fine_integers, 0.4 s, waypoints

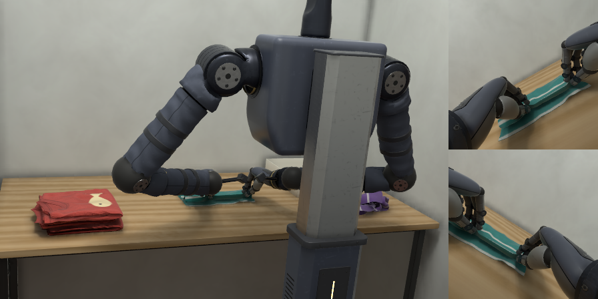R 467 -32 34, 51 24 -83, 83 11 54, 0, tips 15 38 126, 22 52 126, 3 53 126, -13 47 122, -27 49 109. L 461 100 35, 52 -24 -82, -84 4 -55, 0, tips 15 -39 126, 21 -53 126, 3 -50 127, -12 -47 122, -28 -49 109. Base. Camera -1134 630 610, 91 -32 -24, -32 -95 7
46736,-3200,3439,17783,21492,7799,0,1496,3829,12580,2214,5175,12610,332,5285,12619,-1270,4677,12156,-2722,4896,10921,46067,10018,3477,-18510,20780,-8048,0,1474,-3899,12581,2123,-5336,12605,346,-4972,12666,-1230,-4730,12190,-2800,-4869,10915,0,0,0

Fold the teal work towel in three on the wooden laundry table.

46639,-3251,3207,17857,21546,7740,0,1598,5666,11957,2023,4215,12240,415,4848,12382,-1270,4824,12206,-2709,4972,10920,45882,10065,3188,-18615,20866,-7937,0,1582,-5634,12002,2024,-4501,12320,437,-4505,12408,-1280,-4827,12190,-2795,-5018,10965,-12,-1,0
